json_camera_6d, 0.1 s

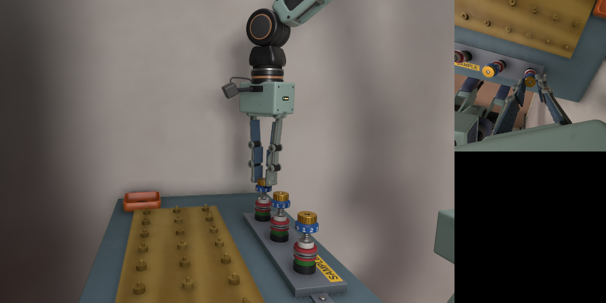R 75 45 696, -1 99 17, -66 -14 74, 26. Base. Camera 1125, 1 -99 -17
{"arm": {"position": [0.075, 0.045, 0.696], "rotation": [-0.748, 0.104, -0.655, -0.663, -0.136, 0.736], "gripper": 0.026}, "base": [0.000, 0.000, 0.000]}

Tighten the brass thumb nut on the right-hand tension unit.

{"arm": {"position": [0.075, 0.045, 0.696], "rotation": [-0.833, 0.085, -0.547, -0.553, -0.149, 0.820], "gripper": 0.017}, "base": [0.000, 0.000, 0.000]}
